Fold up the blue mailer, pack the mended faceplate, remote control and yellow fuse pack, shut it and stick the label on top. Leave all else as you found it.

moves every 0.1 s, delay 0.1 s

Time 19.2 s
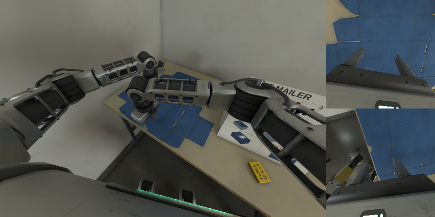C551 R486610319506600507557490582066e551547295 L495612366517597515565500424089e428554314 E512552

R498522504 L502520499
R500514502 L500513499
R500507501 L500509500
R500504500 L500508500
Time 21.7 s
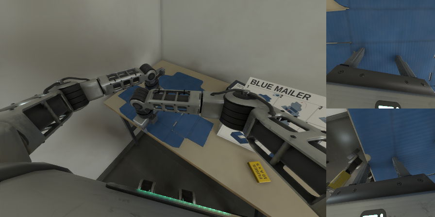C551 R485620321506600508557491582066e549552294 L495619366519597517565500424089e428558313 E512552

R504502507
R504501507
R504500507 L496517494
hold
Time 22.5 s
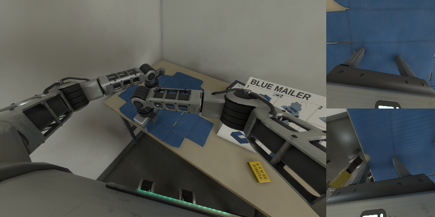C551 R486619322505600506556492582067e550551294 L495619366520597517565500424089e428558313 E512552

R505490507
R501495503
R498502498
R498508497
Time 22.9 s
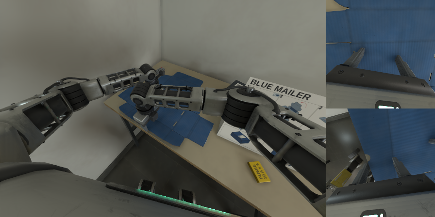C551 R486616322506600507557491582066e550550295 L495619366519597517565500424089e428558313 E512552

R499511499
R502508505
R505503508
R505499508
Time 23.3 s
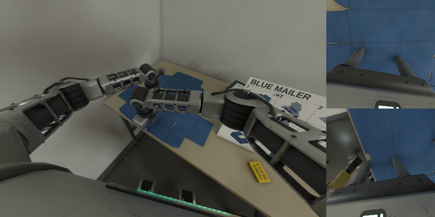C551 R486619322506600508557490582066e550552294 L495619366519597517565500424089e428558312 E512552

R504497506
R501493503
R501490503
R502488504e503489504
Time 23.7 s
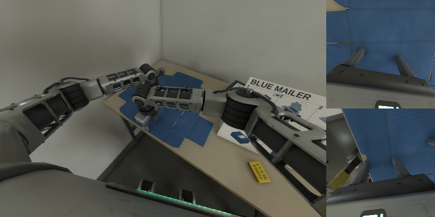C551 R487617324506599508557490582066e551550295 L495619366519597517565500424089e428558312 E512552

R502487504e502489504
R503487506
R504487507
R506487509
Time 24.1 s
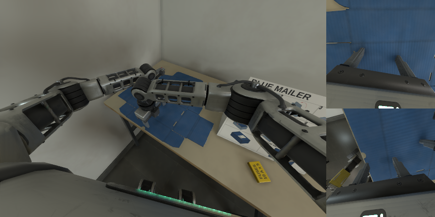C551 R488612325506599508557490582066e552547296 L495619366519597517565500424089e428558312 E512552

R507487511500500500500
R508488514501500499500
R509489514503500498487
R510491512504500497500
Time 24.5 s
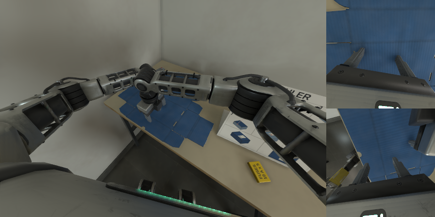C551 R492605330507599509557488582066e554543297 L495619366519597517565500424089e428558312 E512552

R511493510505500497485
R512496510505500496500
R512500510505500497489
R508503512508501503500
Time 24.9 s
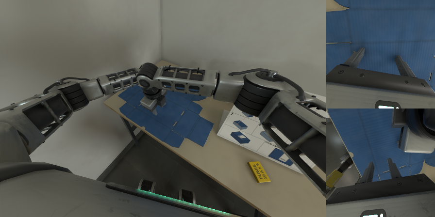C551 R497602334512598517556479580028e557541298 L495619366519597517565500424089e428558312 E512552

R504505513510501509490
R505507511510500512500
R507508508509500513500
R507509508508500513500
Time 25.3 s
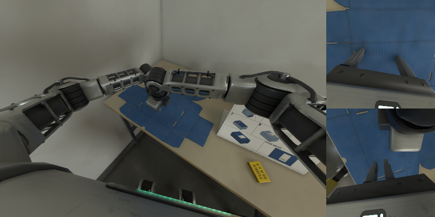C551 R499604339499595531560476577018e568544296 L495619366519597517565500424089e428558312 E512552

R506509509507500511500
R504506506504500506500
R501502502502499502500
hold
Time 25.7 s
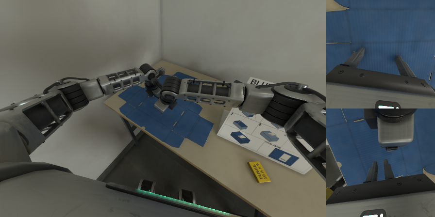C551 R502607341487591539562477575018e575547293 L495619366519597517565500424089e428558312 E512552

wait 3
R500501501
R500502501
hold
hold
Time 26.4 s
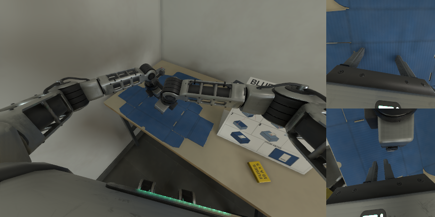C551 R502607341487591539562477575018e575547293 L495619366519597517565500424089e428558312 E512552

hold
R494500492497500498508e494495503 L498512497
R488500482493500496522 L499508499
R481499474490500494500 L499506500
R478499469489499493513 L499504500
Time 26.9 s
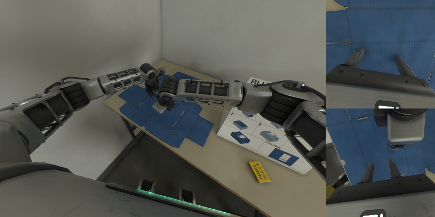C551 R498607336491594533561479576040e570546295 L495619366518597515565500424089e430558313 E512552

R477498465488499492500 L498503497
R477499464488499492510 L496503493
R477503466489499494500 L494503488
R479508469491499495503 L493503486
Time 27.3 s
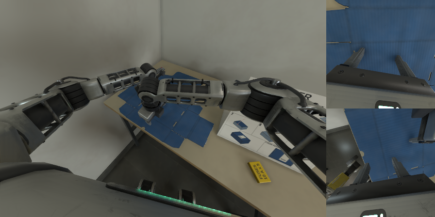C551 R488606320501599516558486580063e556546296 L494619364518597515565500424089e427558312 E512552

R483515474494500496500e477506497 L493503485
R486519479497500498500 L493503484
R489519484498500499500 L492503484
R492516489 L493503485
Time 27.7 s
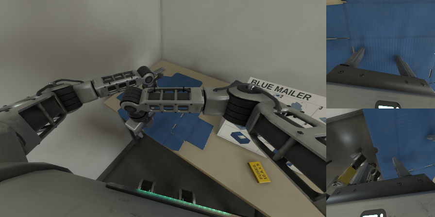C551 R481613310506600508557490581066e548550294 L492619358518597515565500424089e422559309 E512552

R496509495 L494503487
L495504490
R500501500 L497505494
L498507498
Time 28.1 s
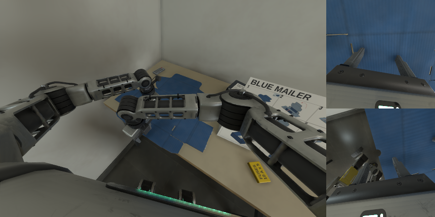C551 R479616308506600508557490581066e547551294 L490619354518597515565500424089e418559308 E512552

L498509499
L496511498e499500500
L495512498
L494513497
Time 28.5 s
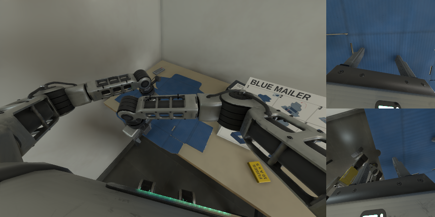C551 R479616308506600508557490581066e547552294 L490619354519597516565500424089e418558308 E512552

hold
hold
R501502503500499500500 L497505499499500501500
R502504506500498500500 L500498501
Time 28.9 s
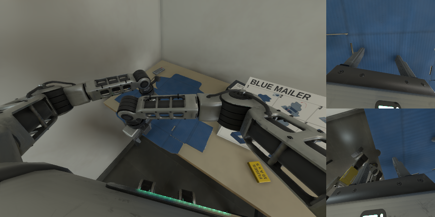C551 R479616308506600508557490582066e547552294 L490619354519597516565500424089e417558308 E512552

R503506507 L505495509499499501500
R504507506 L508494516499499501500
R505508506 L506499513
R505508507 L503504507
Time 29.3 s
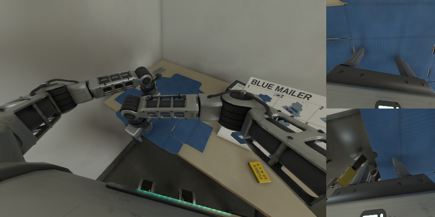C551 R480618310506600508556490582066e548552293 L491618357518597515566500425089e421558310 E512552

R504507506 L501507503
R503506505 L500509501
R502504504 L499510499
R503505505 L498512497
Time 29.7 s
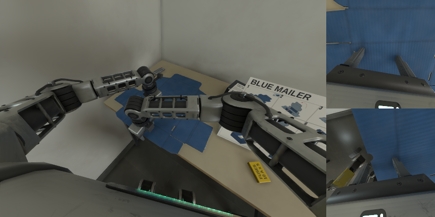C551 R482621313505600508556490582066e548553294 L492619359517597515566500425089e423558311 E512552

R504505506 L498514496
R505505507 L497516495
R506505509
R507505510
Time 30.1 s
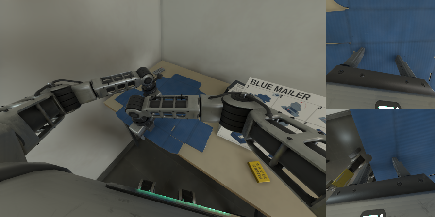C551 R483621314505600508556490583065e549553294 L492620359519597517566500425089e422559311 E512552

R506502509
R506500508
R506496508
R505492508 L497517495
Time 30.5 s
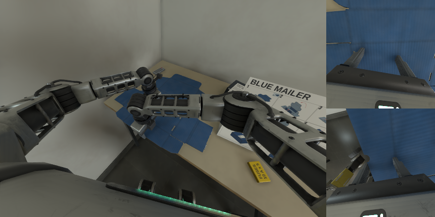C551 R484620315505600507555491583068e550553294 L492619359519597517566500425089e422559310 E512552

R505489508
R505488509
R506487510
R506486511
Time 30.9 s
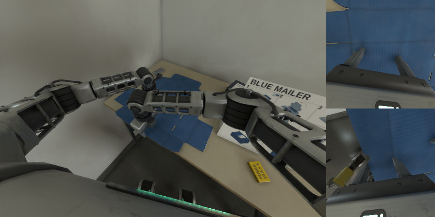C551 R484616315505600507555492583068e551551295 L492619359519597517566500425089e422559310 E512552

R507486513
R508486514e506488504
R510486516e506488504
R511487518e505488504
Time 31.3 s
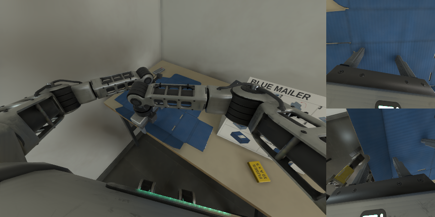C551 R485610317504600506555492583067e552548296 L492619359519597517566500425089e422559310 E512552

R512488520504501498500e506490503
R513489521505501497485e505490503
R514492518506501496500
R514494515506501495481
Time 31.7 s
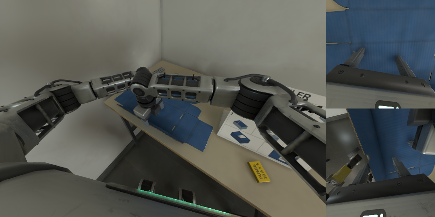C551 R490603324506599510555488582053e555542297 L492619359519597517566500425089e422559310 E512552

R514497512506500495500
R514499512507500496488
R511502514509501502500
R507505515510501508490
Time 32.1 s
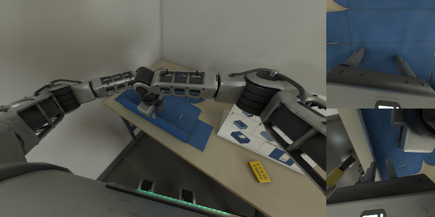C551 R494602328511598519555478581028e559541298 L492619359519597517566500425089e422559310 E512552

R507507513510500512500
R508508510510500513500
R509510510509500512500
R508510510507500511500
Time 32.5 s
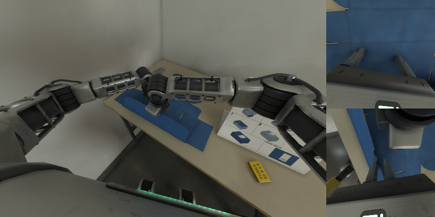C551 R497605333494594534559476577018e571545295 L492619359519597517566500425089e422559310 E512552

R505507507504500507500
hold
hold
R498500500498500496504
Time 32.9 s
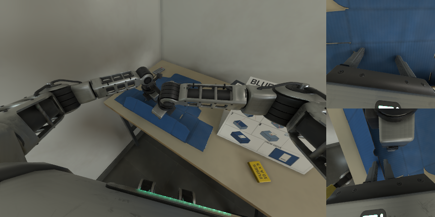C551 R499606334486591539561477576018e575547293 L492619359519597517566500425089e422559310 E512552

R496498497495500492510
R493496495493500489500
R491495493491500487500
R490496487489499489500
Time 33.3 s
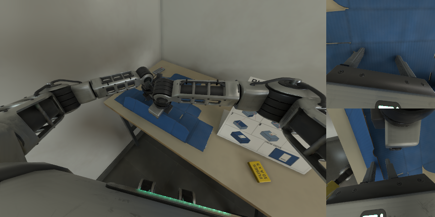C551 R497605333495594533559476578028e569544296 L492619359519597517566500425089e422559310 E512552

R490499481488499492500
R491503478489499496500e484499501
R492505478492500498497
R494507483499500496500
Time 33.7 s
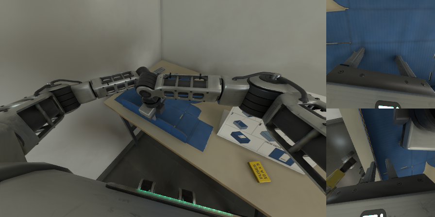C551 R492605323507599515555484582028e558543297 L492619359519597517566500425089e422559310 E512552

R495507489505500494500
R495506494510500493500
R496505496512500492497
R497505497510500493500
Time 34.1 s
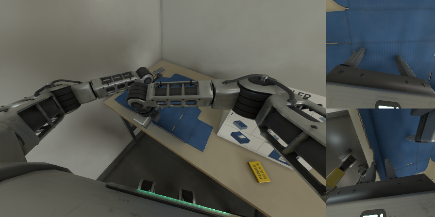C551 R490607319514597522554474580025e553543297 L492619359519597517566500425089e422559310 E512552

R498504498507500495500 L497515495
L498509497
R499501500501500499478 L499502499498500502500
L499493500
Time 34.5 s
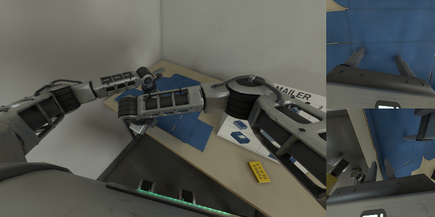C551 R490608317522592532551461577007e548543296 L492619359518597516566500425089e423558310 E512552

L499485500
R500497498 L499486498
R500494495500499500500 L498495495500499500500
R499496493500498500500 L497500493500498500500
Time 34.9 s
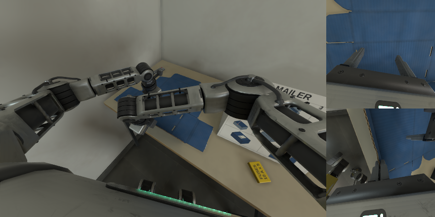C551 R489607316522592533551461577002e548542296 L492615358517597515566500425089e421557310 E512552

R498499491500498500500 L496501491
R498504492 L496501492500499500500
R498506493500499500500 L497501494
R499505496 L499501497500499500500
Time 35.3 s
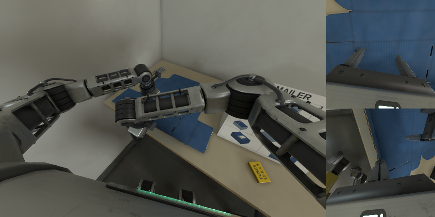C551 R489607314522592533549460577003e548543296 L490615355517597516568500426089e419557309 E512552

hold
hold
L500500500
R500500500500500500516 L500501500
R499496499 L500505500
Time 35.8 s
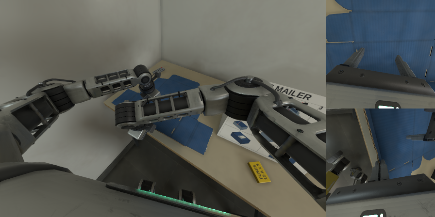C551 R489608312521592534549460578002e548543296 L490615354517597516568500427089e419557309 E512552

R498491496501499500511 L501509500
R496483493 L501510500
R498478488501500499493e495488502 L500508500
R509484477e503492502 L499506501
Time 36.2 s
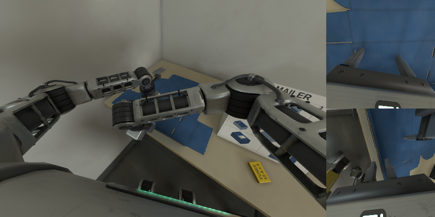C551 R487603310521591535548459578025e547540297 L490618354517597516568500427089e419559308 E512552

R521494467501500499490e513497502 L500506501
R529501462502500499500e516501501 L501506500
R532505464e513495501 L500508499
R530507473501501499500e513492502 L500510498
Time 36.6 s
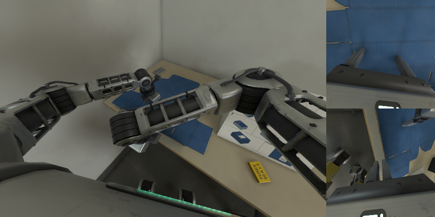C551 R497600296522590537547457577010e553539298 L490619355517597516568500427089e419559309 E512552

R528508483 L500512497e501501500
R528514490499500499500
R528521494
R522525502
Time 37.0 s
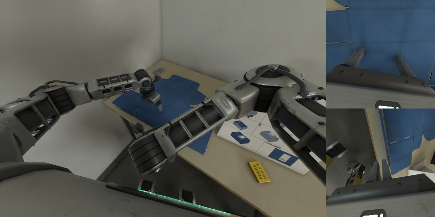C551 R509605289523590538547456576010e561539298 L490620355517597516568500427089e419558309 E512552

R514525510
R511514514
R510501514500500500508
R509494515
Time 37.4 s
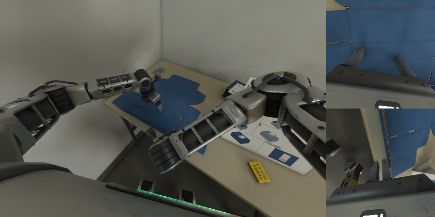C551 R516613292523590537547456576010e567540297 L490620355517597516568500427089e419558309 E512552

R506492516500500500519
R500493517
R494494518500500500511
R488496518
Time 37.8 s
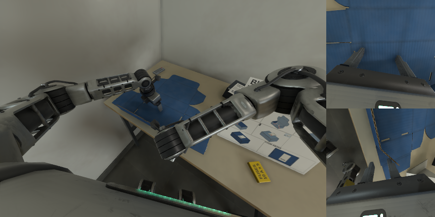C551 R517610298523590537547456576037e570537297 L490619355517597516568500427089e419558309 E512552

R484497518
R480498516
R479500515500500500493
R478501513e480500502
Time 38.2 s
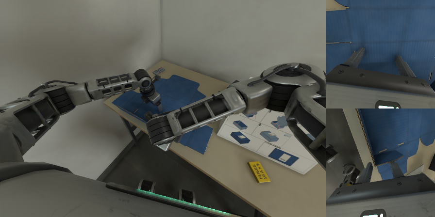C551 R510609306523590537547456576048e563537298 L490619355517597516568500427089e419558309 E512552

R478502510500500500481e478501501
R479503507e481501501
R482504504500500501488e484502500
R487504501e489505499
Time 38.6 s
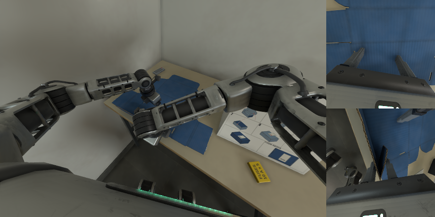C551 R501609309524590537547456576016e555537298 L490619355517597517568500427089e419558309 E512552

R491503500
R495502500
hold
hold
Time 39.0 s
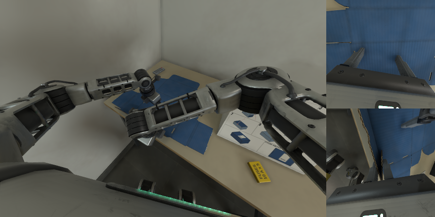C551 R497610309523590537548456576015e553539298 L490619355517597516568500427089e419558309 E512552

R498490496500500500504
R497478491500500500509
R500474490499504502500
R506476491499509503504
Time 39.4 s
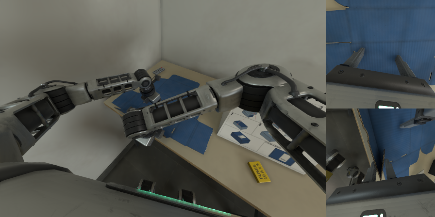C551 R496604307523590537548456576024e553536298 L490619355517597516568500427089e419558309 E512552

R514484495499513505500
R520493499498516506504
R522498501498518506500
R522500501498518506504
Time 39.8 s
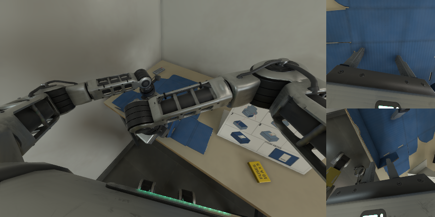C551 R503598305523592531567462564032e562536298 L490619355517597516568500427089e419558309 E512552

R522499501498517507500e527501496
R522499501498517507503
R521499501498517506500
R521499500498517506504
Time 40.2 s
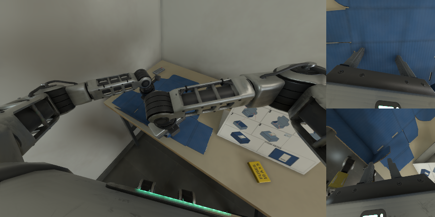C551 R512598304520595522585471545039e574537296 L490619355517597516568500427089e419558309 E512552

R521498501499517506500
R521499501498517507504
R521499501498517507500
R522499501498518506504
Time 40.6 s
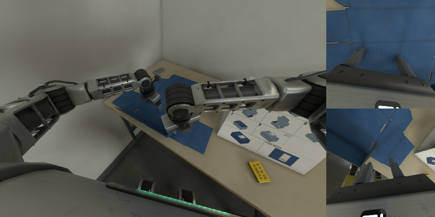C551 R522597304515598515596482522047e587539291 L490619355517597516568500427089e419558309 E512552

R521501501498518506500
R521503501498517506504
R521504501498517506500
R520506502499517507503
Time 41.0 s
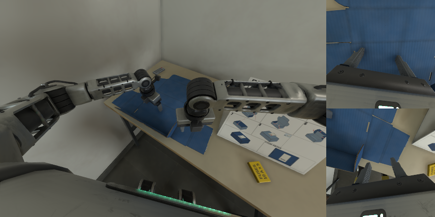C551 R531597304509599510600491496055e598541284 L490619355517597516568500427089e419558309 E512552

R520509502499517507500
R521512502498517506504
R521514501498517506500e521504479
R520516502498517507503
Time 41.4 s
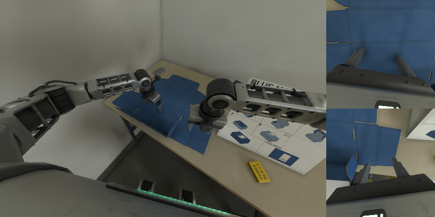C551 R540601305501600506595501470062e608544275 L490619355517597516568500427089e419558309 E512552

R519521502498516506500
R518526502499514505500
R512528501500509504500
R505527501500504502500
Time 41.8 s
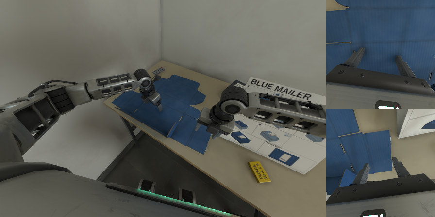C551 R547609305494600505587507451065e613547267 L490619355517597516568500427089e419558309 E512552

R501522501
R500515501
R499510502
R498507502
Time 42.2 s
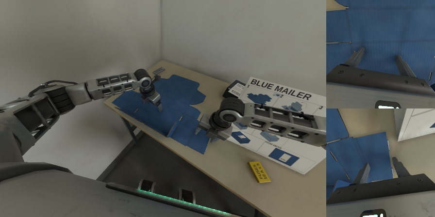C551 R549619305493600505585509448065e613551265 L490619355517597516568500427089e419558309 E512552

R496504503
R495503504
R493502505
R492502506
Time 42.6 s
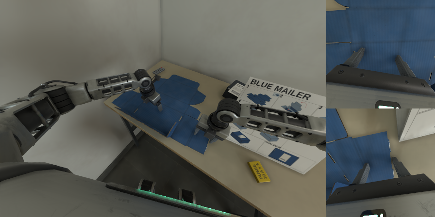C551 R548620306494600504585507448066e611552267 L490619355517597516568500427089e419558309 E512552

R494501505
hold
R494500505
R494499504
R494497504
R494495505
